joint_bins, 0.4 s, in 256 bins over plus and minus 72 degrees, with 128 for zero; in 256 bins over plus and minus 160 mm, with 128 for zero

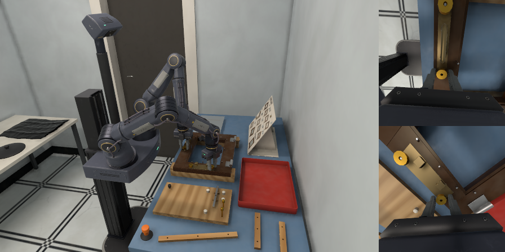R joints -11 63 15 81 -43 52 86, 519 -7 93, 1 0 -100, 58 81 0, 31. L joints -2 37 5 134 -67 25 -21, 314 167 92, 1 1 -100, 100 -4 1, 31. Torso joints 592. Base. Camera 705 -1111 907, -24 86 -45, 97 24 -5

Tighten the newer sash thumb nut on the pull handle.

136 131 141 128 115 134 61 71 115 128 113 128 142 120 189 71 128 128 128 128
